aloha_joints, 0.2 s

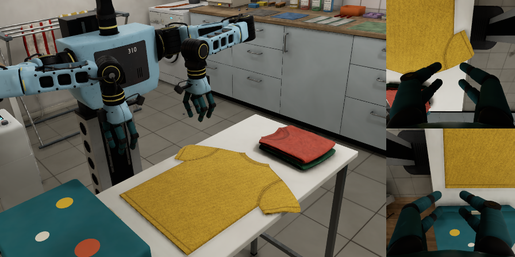R joints 113 57 -103 130 104 -87 71, 356 -172 182, 0 0 -100, 100 0 0, 31, tips 19 -24 131, 19 24 131, -19 24 131, -19 -24 131. L joints 100 51 -93 132 -82 90 -98, 341 136 164, 1 0 -100, -100 -1 -1, 32, tips 19 24 131, 19 -24 131, -19 -24 131, -19 24 131. Torso joints 663. Base. Camera 1182 -567 688, -69 55 -47, 65 76 -6
[1.744, 0.889, -1.616, 2.309, -1.440, 1.566, -1.717, 0.28, 0.019, 0.024, 0.131, 0.019, -0.024, 0.131, -0.019, -0.024, 0.131, -0.019, 0.024, 0.131, 1.975, 0.997, -1.800, 2.274, 1.808, -1.519, 1.242, 0.28, 0.019, -0.024, 0.131, 0.019, 0.024, 0.131, -0.019, 0.024, 0.131, -0.019, -0.024, 0.131, 0.663, 0.000, 0.000, 0.000]

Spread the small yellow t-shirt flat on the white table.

[1.702, 0.890, -1.695, 2.374, -1.536, 1.497, -1.657, 0.28, 0.019, 0.024, 0.131, 0.019, -0.024, 0.132, -0.019, -0.024, 0.132, -0.019, 0.024, 0.131, 1.903, 0.990, -1.876, 2.293, 1.690, -1.433, 1.264, 0.28, 0.019, -0.023, 0.131, 0.019, 0.024, 0.131, -0.019, 0.024, 0.131, -0.019, -0.024, 0.131, 0.663, 0.000, 0.000, 0.000]
